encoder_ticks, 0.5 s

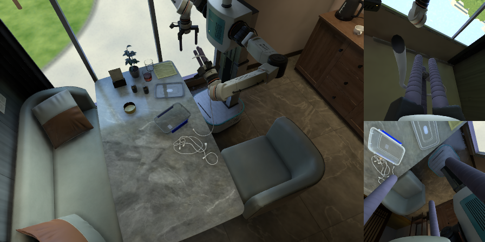R joints 133 15 81 102 98 104 -131, 427 79 1286, 0 0 -100, 0 -100 0, 116. L joints 138 77 47 84 67 -109 -12, 534 382 1485, -8 -92 38, 76 -30 -58, 17. Torso joints 835. Camera 1035 1133 2218, -25 -49 -84, -86 51 -5
3557,2221,2973,3205,3166,3230,560,116,3616,2919,2580,3002,2806,809,1915,17,835

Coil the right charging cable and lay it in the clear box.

3557,2221,2973,3205,3166,3230,559,116,3628,2919,2544,3003,2818,791,2443,11,835
